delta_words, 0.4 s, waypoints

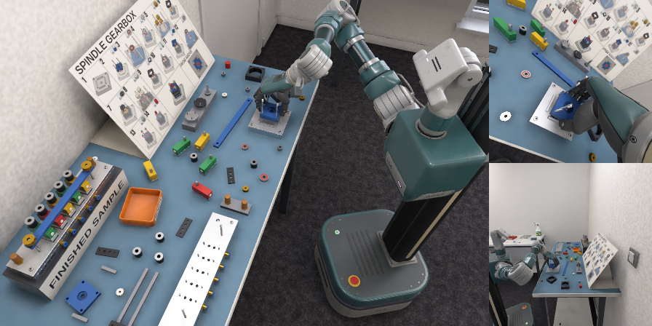R 86 853 870, 1 100 0, -93 1 36, 53, tips 15 13 124, 21 80 125, 4 80 125, -12 80 122, -27 76 109. Base. Camera 915, 0 79 61, 100 0 0

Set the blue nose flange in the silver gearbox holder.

R right 1 down 10 away 1 tipaway 0 close 15t501520497i500489499m500492499r500497499l500500500 B500500500
